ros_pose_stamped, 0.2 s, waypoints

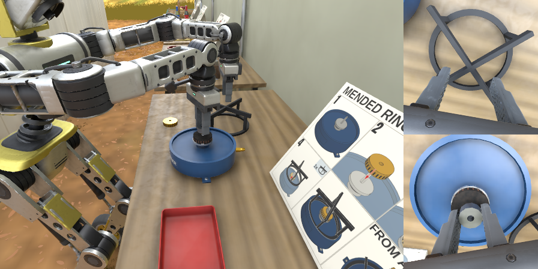R 511 21 111, 0 0 -100, -63 78 0, 29. L 550 252 123, 0 0 -100, -30 95 0, 56. Base. Camera 644 -583 458, -19 84 -51, 98 22 -1
right_pose: {position: {x: 0.5106, y: 0.0214, z: 0.1105}, orientation: {x: 0.335, y: -0.942, z: -0.001, w: 0.000}}
right_gripper: {position: 0.0287}
left_pose: {position: {x: 0.5498, y: 0.2519, z: 0.1225}, orientation: {x: 0.154, y: -0.988, z: 0.000, w: 0.001}}
left_gripper: {position: 0.0559}
base: {forward: 0.0000, left: 0.0000, turn_left: 0.000}

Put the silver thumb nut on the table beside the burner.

right_pose: {position: {x: 0.5116, y: 0.0173, z: 0.1379}, orientation: {x: 0.329, y: -0.944, z: -0.002, w: 0.002}}
right_gripper: {position: 0.0008}
left_pose: {position: {x: 0.5494, y: 0.2522, z: 0.1217}, orientation: {x: 0.150, y: -0.989, z: -0.002, w: 0.001}}
base: {forward: -0.0007, left: 0.0000, turn_left: 0.000}
